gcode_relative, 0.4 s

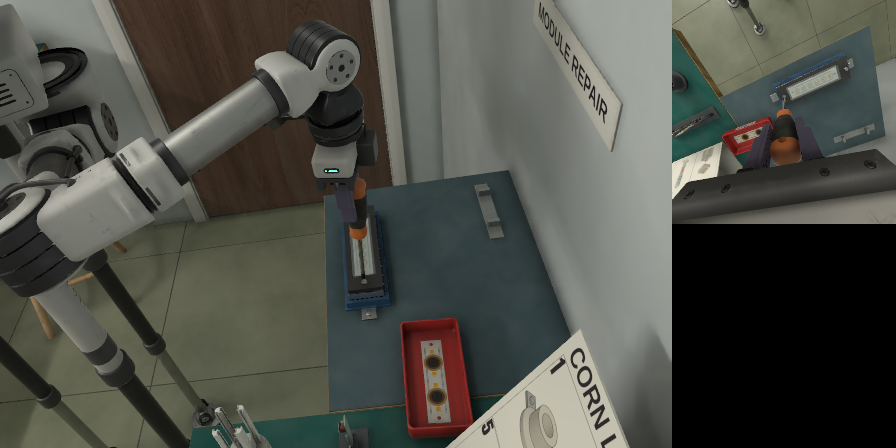R 550 -323 219, 0 1 -100, 57 82 0, 31. Camera 358 -880 759, 20 69 -70, 89 -43 -16

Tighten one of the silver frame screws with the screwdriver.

G91 G1 X-0.6 Y-0.7 Z-2.7 A-0.1 B0.0 C0.7 S21.8
